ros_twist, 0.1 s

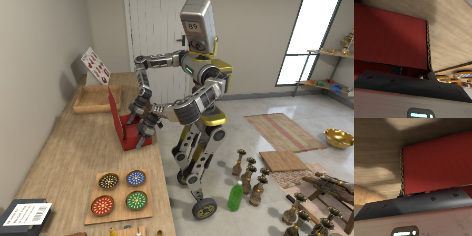R 470 -64 27, 56 5 -83, -11 99 -2, 9. L 458 166 29, 54 9 -84, -10 99 4, 43. Base. Camera 555 1011 706, -30 -80 -53, -94 33 3

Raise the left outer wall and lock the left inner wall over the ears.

right_twist: {linear: {x: -0.005, y: 0.002, z: 0.006}, angular: {x: 0.00, y: 0.00, z: 0.00}}
right_gripper: {position: 0.007}
left_twist: {linear: {x: 0.002, y: 0.022, z: 0.177}, angular: {x: -0.15, y: 0.39, z: 0.03}}
left_gripper: {position: 0.050}
cmd_vel: {linear: {x: 0.000, y: 0.000}, angular: {z: 0.00}}
